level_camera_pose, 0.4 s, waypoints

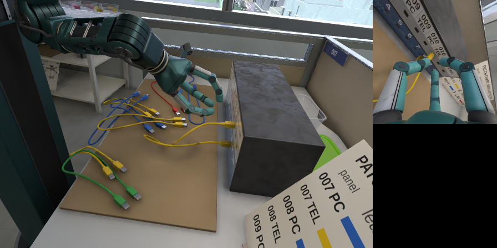R 82 276 496, 83 54 -10, 17 -42 -89, 24, tips 0 -20 152, 18 10 153, -18 10 152. Base. Camera 442, 4 57 82, 100 -7 0
R520569374583554490517458411024t500500500i500500500m500500500 B500500500

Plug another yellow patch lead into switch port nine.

R520568374584554490517458411024
